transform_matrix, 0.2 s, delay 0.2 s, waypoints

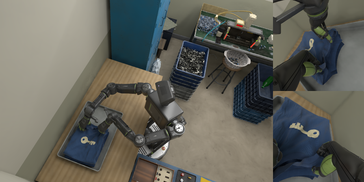R 620 -270 873, -15 -4 -99, 96 25 -15, 46, tips 15 16 124, 21 77 125, 4 78 125, -12 78 121, -28 79 110. L 510 -178 882, -5 0 -100, -100 1 5, 0, tips 13 -43 125, 22 -53 126, 1 -50 126, -13 -47 122, -27 -48 109. Base. Camera 705 406 2490, -35 -41 -84, -84 54 9
right matrix: -0.258 0.955 -0.146 0.620 0.966 0.255 -0.042 -0.270 -0.003 -0.152 -0.988 0.873; gripper: 0.046; thumb: 0.015 0.016 0.124; index: 0.021 0.077 0.125; middle: 0.004 0.078 0.125; ring: -0.012 0.078 0.121; little: -0.028 0.079 0.110
left matrix: -0.011 -0.999 -0.050 0.510 -1.000 0.011 -0.001 -0.178 0.001 0.050 -0.999 0.882; gripper: 0.000; thumb: 0.013 -0.043 0.125; index: 0.022 -0.053 0.126; middle: 0.001 -0.050 0.126; ring: -0.013 -0.047 0.122; little: -0.027 -0.048 0.109
base: 0.000 0.000 0.000

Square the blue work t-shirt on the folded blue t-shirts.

right matrix: -0.258 0.955 -0.148 0.615 0.966 0.255 -0.042 -0.271 -0.002 -0.153 -0.988 0.873; little: -0.028 0.080 0.110
left matrix: -0.003 -0.999 -0.053 0.510 -1.000 0.003 -0.004 -0.178 0.005 0.053 -0.999 0.882; thumb: 0.019 -0.081 0.106; index: 0.019 -0.029 0.115; middle: 0.005 -0.040 0.121; ring: -0.013 -0.048 0.122
